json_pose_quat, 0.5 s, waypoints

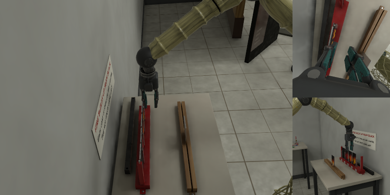R 858 -92 204, -1 1 -100, -97 -23 1, 34. Base. Camera 578 829 1009, 24 -74 -63, -96 -25 -7
{"arm": {"position": [0.858, -0.092, 0.204], "rotation": [0.002, -0.785, 0.620, 0.008], "gripper": 0.034}, "base": [0.000, 0.000, 0.000]}

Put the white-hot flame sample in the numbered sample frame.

{"arm": {"position": [0.699, -0.061, 0.173], "rotation": [-0.016, -0.787, 0.617, 0.019]}}
